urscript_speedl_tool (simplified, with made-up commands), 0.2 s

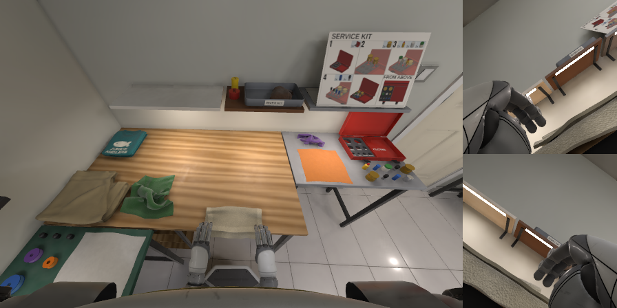R 114 731 187, -2 46 89, -1 -89 46, 56, tips 13 15 134, 25 87 135, 7 87 136, -11 87 131. L -99 728 197, 7 46 89, -4 89 -45, 56, tips 13 -15 134, 25 -86 136, 7 -87 136, -11 -87 131. Base. Head 0 48. Camera 736, 0 74 67, 100 0 0

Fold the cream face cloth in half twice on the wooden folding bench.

right: speedl(in_tool([-0.001, 0.025, -0.015, 0.00, 0.00, 0.00]), a=5)
right: rq_move(119)
right: set_thumb([0.000, 0.000, 0.000])
right: set_index([0.000, 0.000, 0.000])
right: set_middle([0.000, 0.000, 0.000])
right: set_ring([0.000, 0.000, 0.000])
left: speedl(in_tool([-0.001, -0.020, -0.012, 0.00, 0.00, 0.00]), a=5)
left: rq_move(118)
left: set_thumb([0.000, 0.000, 0.000])
left: set_index([0.000, 0.000, 0.000])
left: set_middle([0.000, 0.000, 0.000])
left: set_ring([0.000, 0.000, 0.000])
set_base([0.000, 0.000, 0.00])
set_head([0.00, 0.00])
